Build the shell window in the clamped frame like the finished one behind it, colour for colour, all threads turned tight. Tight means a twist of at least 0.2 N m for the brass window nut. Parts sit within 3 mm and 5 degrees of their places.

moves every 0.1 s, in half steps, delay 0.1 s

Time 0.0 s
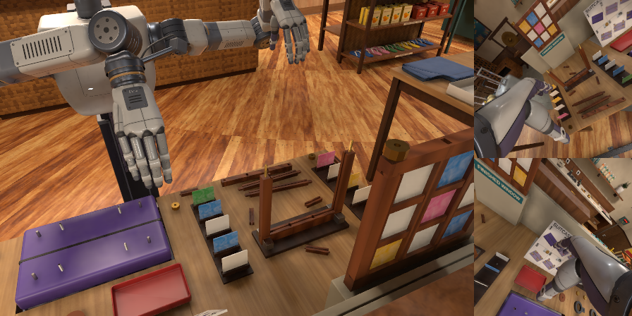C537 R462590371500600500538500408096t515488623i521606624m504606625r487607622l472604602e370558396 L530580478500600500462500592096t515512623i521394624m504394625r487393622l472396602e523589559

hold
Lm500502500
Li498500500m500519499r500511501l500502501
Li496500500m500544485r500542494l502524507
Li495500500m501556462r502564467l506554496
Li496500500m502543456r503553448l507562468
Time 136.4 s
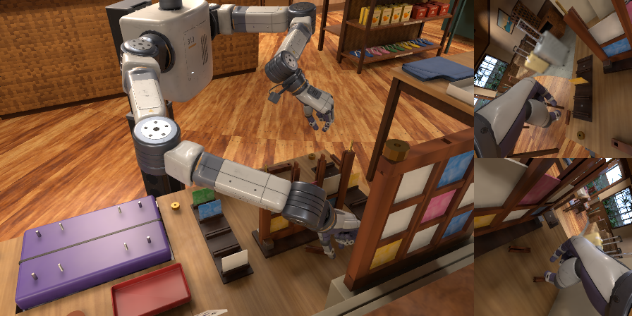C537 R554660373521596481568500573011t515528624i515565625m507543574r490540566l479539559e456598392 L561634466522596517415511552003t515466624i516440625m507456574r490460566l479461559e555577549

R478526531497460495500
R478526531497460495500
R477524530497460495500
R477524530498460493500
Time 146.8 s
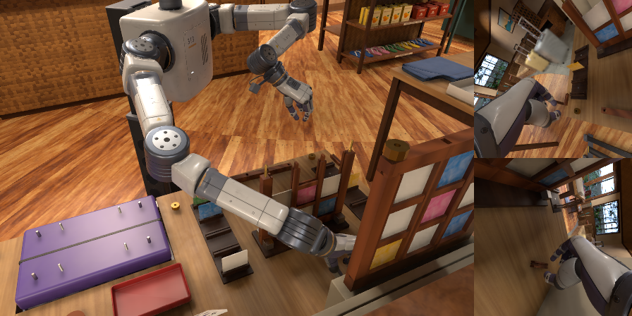C537 R561669361536586465570500571014t515527624i515568625m506543574r490540566l479539559e460605395 L548634481522596517415511552003t515466624i516440625m507456574r490460566l479461559e557576558

R500504500
R500518500
R502534501
R502536501
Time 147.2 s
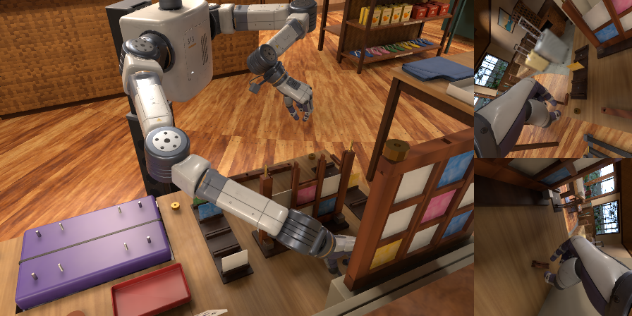C537 R561672361536586465570500571014t515527624i515568625m506543574r490540566l479539559e461607396 L548634481522596517415511552003t515466624i516440625m507456574r490460566l479461559e557576558

R500528500t500504500i500496500
R500514500
Ri500496500
R500502500t499503500i500495500
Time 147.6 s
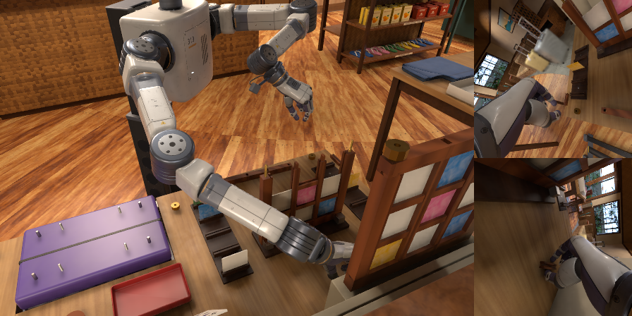C537 R561676361536586465570500571009t515530624i515564625m506543574r490540566l479539559e462609398 L548634481522596517415511552003t515466624i516440625m507456574r490460566l479461559e557576558

Rt500503500
Ri501495500
Rt500503500i501494500
Rt500503501
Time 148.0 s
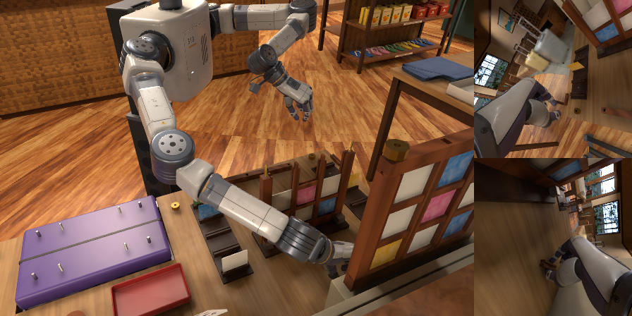C537 R561676361536586465570500571005t515532624i516561626m506543574r490540566l479539559e462609398 L548634482522596517415511552003t515466624i516440625m507456574r490460566l479461559e557576558

Rt500501500i500496499
Rt501507498i501492497m500500498r500501498l500500499
R499484504500494500500t501512495i502488495m500500497r500500497l501500497
R499452517498484499500t501507497i501494497
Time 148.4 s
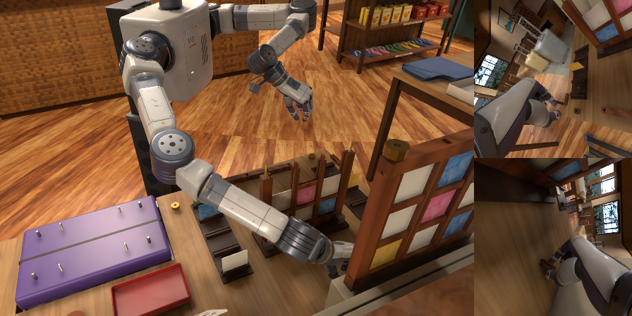C537 R561676362536587465570500572002t515533624i516558625m506543573r490540565l479539558e462609397 L548634481522596517415511552003t515466624i516440625m507456574r490460566l479461559e557576558

R500418534498474496500t501505498i501496498m500500497r500500497
R500404550498466496500t500504499m500500497r500500497l500500498e474458478
R500402558498460496500m500500497r500500497l500500498e480456483
R502400559498458496500t500506499i501494499m500500497r500500497l500500498
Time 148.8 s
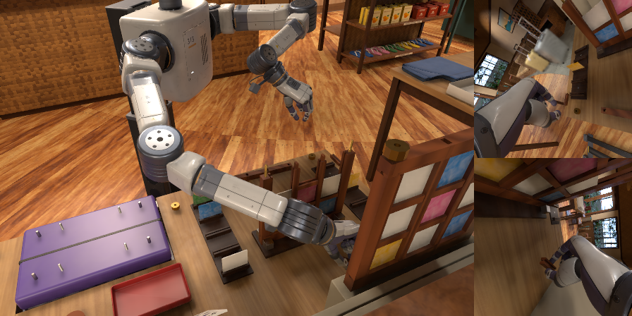C537 R561659370545585472553499585003t515533624i516559625m507544569r490540561l479539555e457602393 L548634481522596517415511552003t515466624i516440625m507456574r490460566l479461559e557576558

R503402558498458496500t501508498i501493498m500500497r500500497l500501498
R504400554500458494500t501509497i501491497m500500497l500501498
R504400554500458494500t501510497i501489496m500500497r500501498l500501498
R504398556501458496500t501511496i502488496m500500497r500501498l500501498
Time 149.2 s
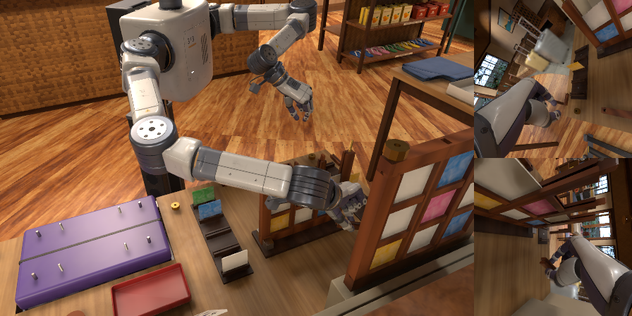C537 R562639381554583485528499596002t516534624i516558625m507544566r490540559l479540553e457596392 L548634481522596517415511552003t515466624i516440625m507456574r490460566l479461559e557576558

R503402561501458496500t501512496e527462502
R502404562501458496500i502488496m500501498r499501499l500501499
R494412569500458494500r499501499l500501499
R483422578502458494500t500509497i501489496
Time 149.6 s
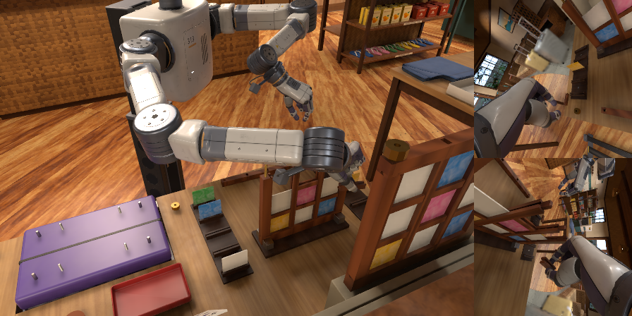C537 R562620394559581501500499600002t516534623i516558625m507545563r490541557l478541551e461589393 L548634481522596517415511552003t515466624i516440625m507456574r490460566l479461559e557576558

R476444574501462496500t500505499i501494498r500501499
R473464559503472497500t500507499i501492498r500502499
R478484541501480498500t501509498i502491497
R481494528501486498500t501505499i501495499r500501500
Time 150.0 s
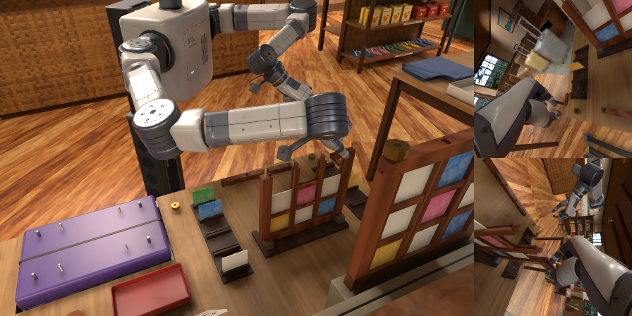C537 R557612407559579514479498598003t515534624i516559625m507545563r490543556l478542551e460588392 L548634481522596517415511552003t515466624i516440625m507456574r490460566l479461559e557576558

R487498521501490498500m500500501r500500501l501500501
Rt500504498
Rr500499501
hold
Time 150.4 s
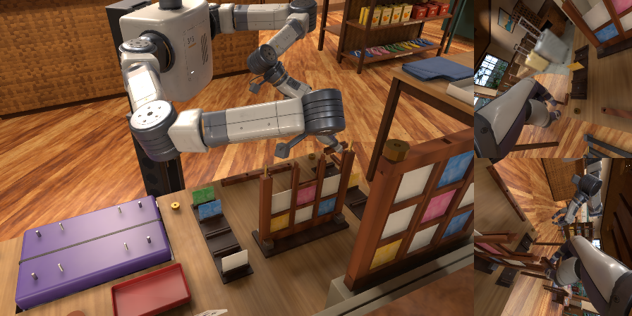C537 R556612410559579517475498597003t516534624i516559626m507545564r490543557l479542552e459588392 L548634481522596517415511552003t515466624i516440625m507456574r490460566l479461559e557576558

Rt500506499i501493498m500500501l500499501
R500500500502500501500
R500500500504496501500
R503500500507492501500e515494505
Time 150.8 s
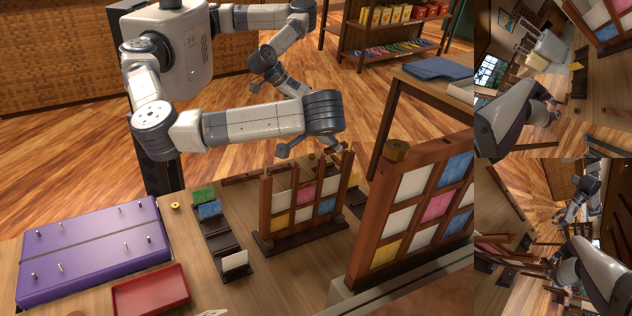C537 R556612410559579518474497597003t516534624i516559626m507545565r490542557l478541552e460588392 L548634481522596517415511552003t515466624i516440625m507456574r490460566l479461559e557576558

R506502500510490501500
R507502501510490501500
R504510501
R500516500
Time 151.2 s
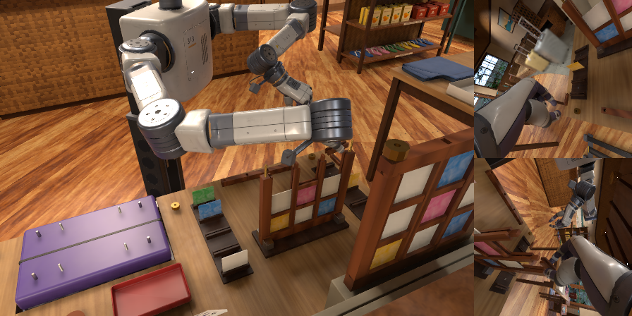C537 R557612410557578526469491595003t516534624i516559626m507545565r490542557l478541552e464588394 L548634481522596517415511552003t515466624i516440625m507456574r490460566l479461559e557576558

R500520500
R498518499
R498516499
R497510500
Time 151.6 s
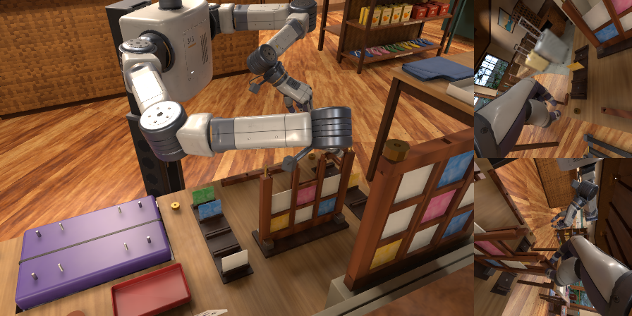C537 R556616410557578526469491595003t516534624i516559626m507545565r490542557l478541552e463590394 L548634481522596517415511552003t515466624i516440625m507456574r490460566l479461559e557576558

R497508500
R498506499
hold
hold
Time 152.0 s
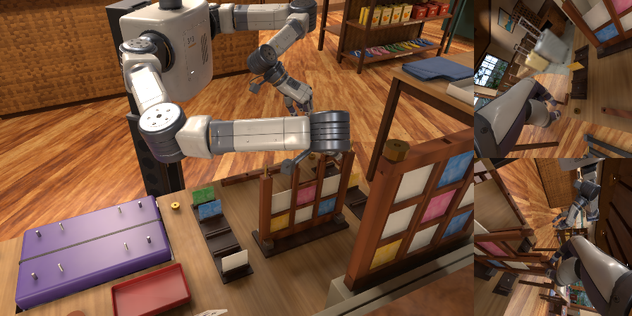C537 R556617410557578526469491595003t516534624i516559626m507545565r490542557l478541552e463590394 L548634481522596517415511552003t515466624i516440625m507456574r490460566l479461559e557576558

hold
R500502503496502507500
R500506503492504512500
R503512503489504516500
R504522501489502519500
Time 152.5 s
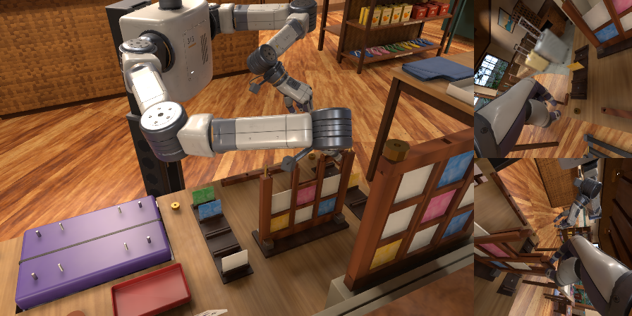C537 R556619410552582522471493595003t516534624i516559626m507545565r490542557l478541552e464589394 L548634481522596517415511552003t515466624i516440625m507456574r490460566l479461559e557576558

R504554501493500515500
R503582500
R500578500e499524502
R500546500e497512500
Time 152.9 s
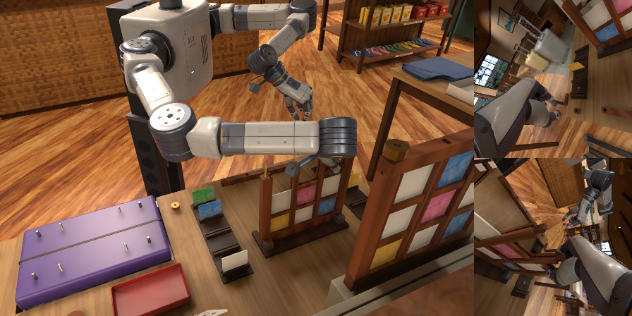C537 R557631410547586519471494596003t516534624i516559626m507545565r490542557l478541552e467593396 L548634481522596517415511552003t515466624i516440625m507456574r490460566l479461559e557576558

R500518500
hold
hold
hold
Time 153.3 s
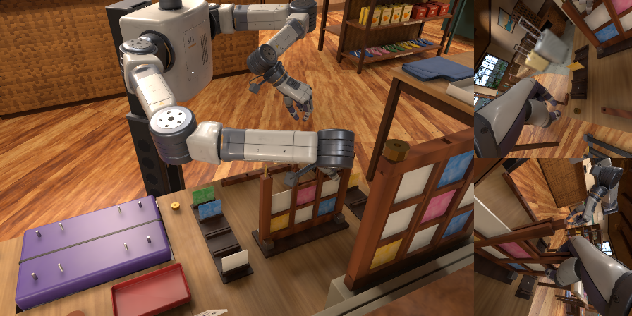C537 R557634410547586519471495596003t516534624i516559626m507545565r490542557l478541552e466593396 L548634482522596517415511552003t515466624i516440625m507456574r490460566l479461559e557576558

hold
Rt500503499i500497499
Rt500501500i500499500
Rt500498500i500502500
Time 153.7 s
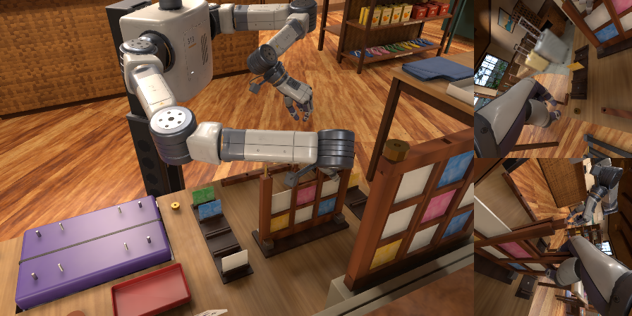C537 R557634410547586519471495596004t516533624i516559626m507545565r490542557l478541552e466593396 L548634481522596517415511552003t515466624i516440625m507456574r490460566l479461559e557576558

Rt500496500i500504500
hold
Ri499504500
Rm500498503r500500502l500499503
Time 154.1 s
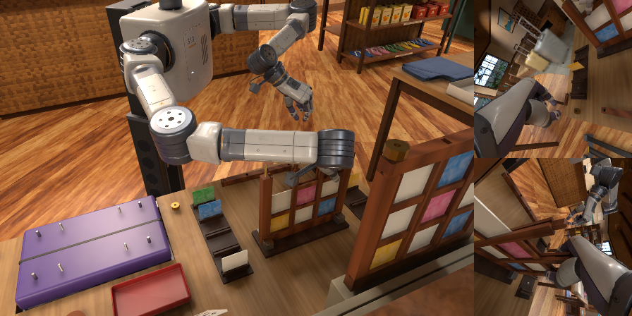C537 R557634410547586519471495596009t515530624i516563626m507545565r490542557l478541552e466593396 L548634481522596517415511552003t515466624i516440625m507456574r490460566l479461559e557576558

Rm500499503r500497504l500499504
R500488500t500503500i500496499m499499509r500498508l501499506 L489500517
R500468500500502500500t500508499i501491498m499500505r500499505l501499503 L464500545
R500452500500510503500t500502500i500497499m500500506r500500504l501499503 L445500571
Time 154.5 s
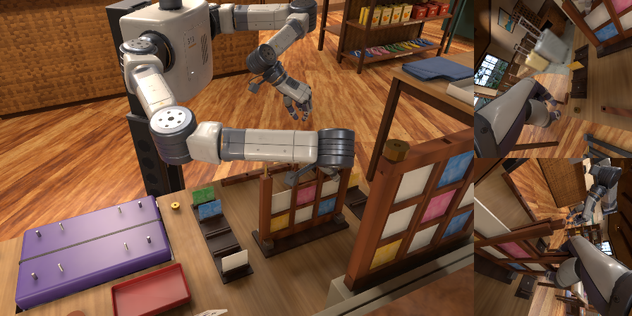C537 R557631410547586519472494596005t516532624i516561625m506543572r490540564l479539558e466593395 L546634485522596517415511552003t515466624i516440625m507456574r490460566l479461559e557577560

R500450497499524504500t500506498i501494498m500501500r500501500l501500500 L435500582e505482528
R501456493498536506500t499497501i499503501m500500502r500500502l500500501 L448500566e501466517
R505462488498540506500 L472498536e499468507
R506464487499542507500l500500501
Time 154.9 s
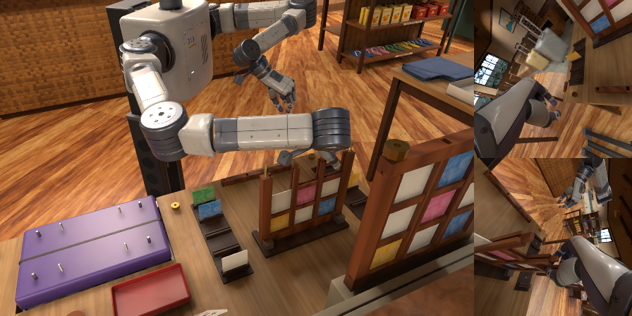C537 R557622408547588508492495600003t515533624i516560625m506543574r490540566l479539559e462589393 L536634497523596516415511552003t515466624i516440625m507456574r490460566l479461559e558573564

R506466490501542508500t500499500
R507464501500540506500i500501500
R504466514500540506500
R501470527500540506500e474476491
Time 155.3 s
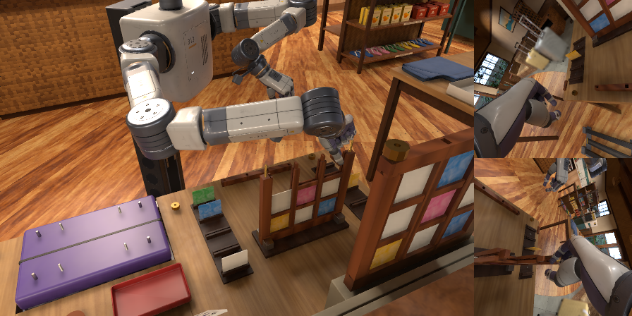C537 R558616408543590496519495598005t515532624i516561625m506543574r490540566l479539559e457586391 L536634497522596517415511552003t515466624i516440625m507456574r490460566l479461559e558572563

R500476534502542507500
R502482538502542507500
R500486540502542507500
R505488541503540505500
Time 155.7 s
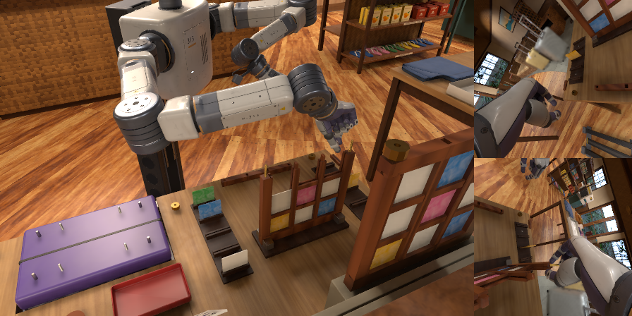C537 R558612414536592485546496589005t515532624i516562625m506543574r490540566l479539559e453581390 L536634497522596517415511552003t515466624i516440625m507456574r490460566l479461559e558572563

R507492541505540507500
R514496539505540507500
R520500535505542507500
R525506532505542504500e525480508
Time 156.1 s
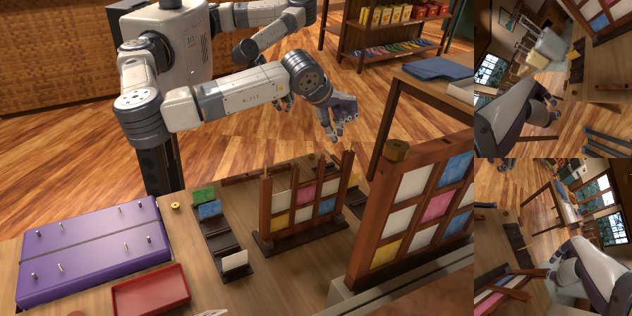C537 R560611422527594479568496573005t515532624i516562625m506543574r490540566l479539559e455578391 L536634497522596517415511552003t515466624i516440625m507456574r490460566l479461559e558572563

R529510528505542504500e531482510
R531514522506540505500e536486513
R534516516506540505500e538492514
R534520513506540505500e541490517
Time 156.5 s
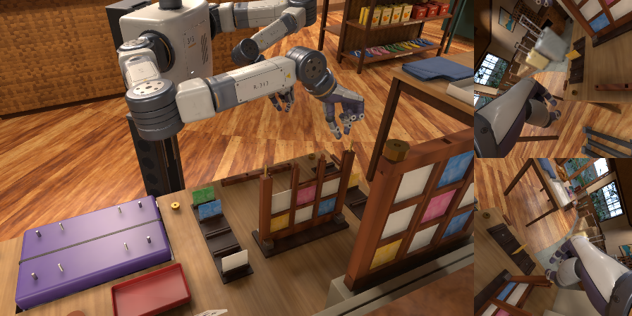C537 R565613426518596477586497552005t515532624i516562625m506543574r490540566l479539559e462575393 L536634497522596517415511552003t515466624i516440625m507456574r490460566l479461559e558572563

R531524513506542502500 L500502500
R526528512506542502500
R524530512506542502500
R521532513507540504500
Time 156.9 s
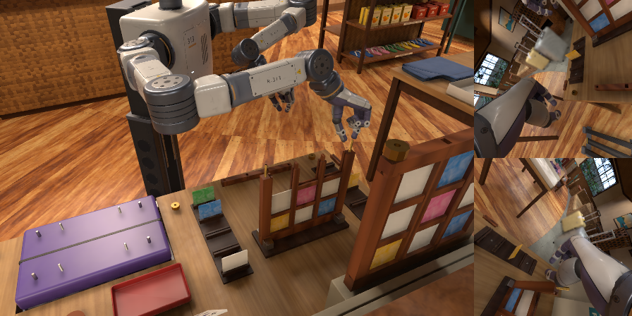C537 R571619429508597477597497523005t515532624i516562625m506543574r490540566l479539559e469575396 L536634497522596517415511552003t515466624i516440625m507456574r490460566l479461559e558572563

R521534513507540501500
R519534511507542501500
R517534511507542501500
R515534513507540501500
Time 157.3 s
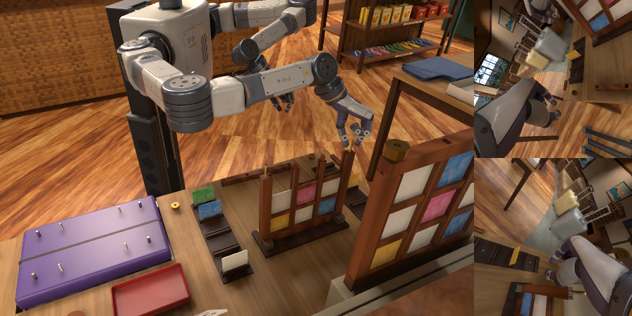C537 R574625431502598480600498498005t515532624i516562625m506543574r490540566l479539559e476577400 L536634497522596517415511552003t515466624i516440625m507456574r490460566l479461559e558572563

R514536512506540500500
R514536512506540500500e533506523
R514534512507542498500e535510524
R514534512507542498500e535516524
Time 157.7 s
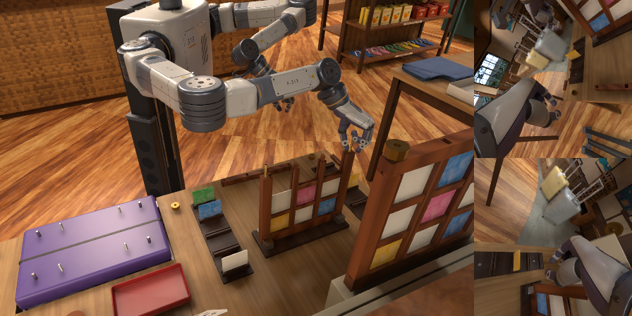C537 R576632433497599485596498472005t515532624i516562625m506543574r490540566l479539559e482579404 L536634497522596517415511552003t515466624i516440625m507456574r490460566l479461559e558573563

R512536513507542498500e533518526
R511538512507540498500
R509538511507540498500
R509536511505540497500
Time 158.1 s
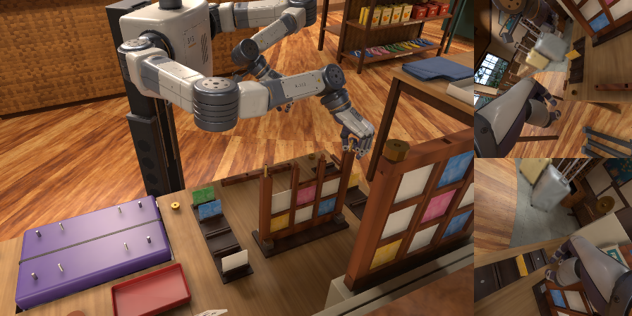C537 R579639436495599491584499446005t515532624i516562625m506543574r490540566l479539559e489583409 L536634497522596517415511552003t515466624i516440625m507456574r490460566l479461559e558572563

R509536511505540497500
R510536513504542495500
R508536512504542495500
R508538512504540495500
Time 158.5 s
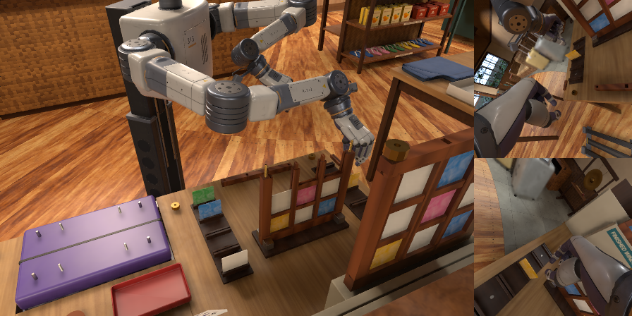C537 R580646438496600495566499425005t515532624i516562625m506543574r490540566l479539559e495588416 L536634497522596517415511552003t515466624i516440625m507456574r490460566l479461559e558572563

R509538511505540494500e528518535
R508536512505538494500e524520534
R507532511504538495500e523522535
R503526508503528497500e516520527
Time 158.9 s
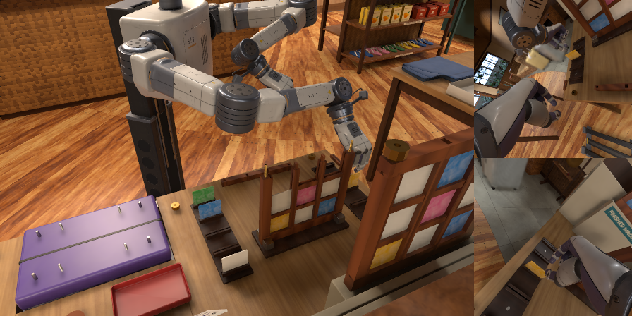C537 R582653440499600500544500410005t515532624i516562625m506543574r490540566l479539559e499593422 L536634497522596517415511552003t515466624i516440625m507456574r490460566l479461559e558572563

R502516504501516498500
hold
hold
R500516500
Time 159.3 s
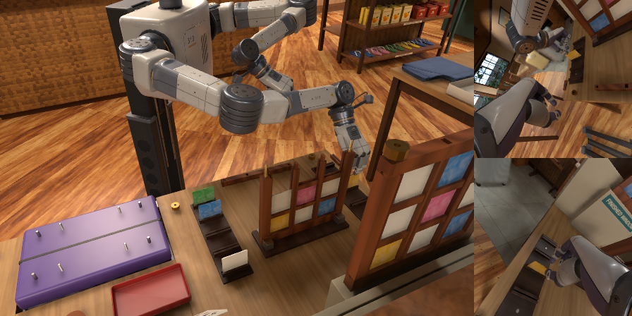C537 R582655441500600500537500407005t515532624i516562625m506543574r490540566l479539559e500594424 L536634497522596517415511552003t515466624i516440625m507456574r490460566l479461559e558572563

R500534500
R500538500
R500526500t500504500i500496500
R500514500
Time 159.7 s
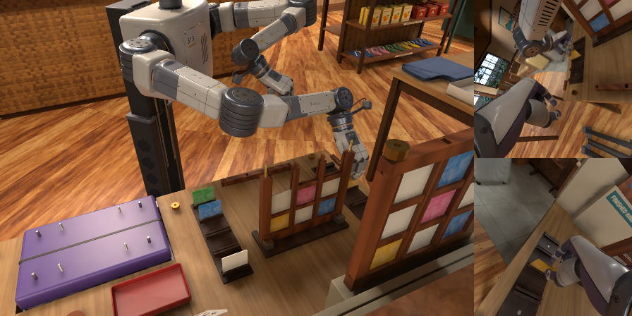C537 R582661441500600500538500407004t515533624i516561625m506543574r490540566l479539559e500597425 L536634497522596517415511552003t515466624i516440625m507456574r490460566l479461559e558572563

R500508500t500504500i500496500
R500502500t500504500i500495500
Rt500504500
Rt500504500i501495500
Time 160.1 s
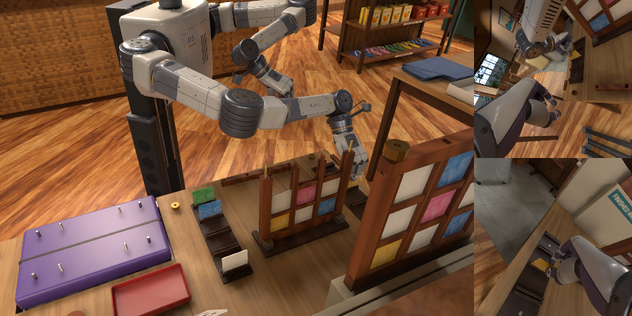C537 R582662441500600500538500407000t515538624i516555626m506543574r490540566l479539559e500598425 L536634497522596517415511552003t515466624i516440625m507456574r490460566l479461559e558572563

Rt500504500i501495500
R500500500t500504500
R500488500t500503499i500496499m500500499r500500499
R500468500t501507497i501492497m500500497r500500498l500500498
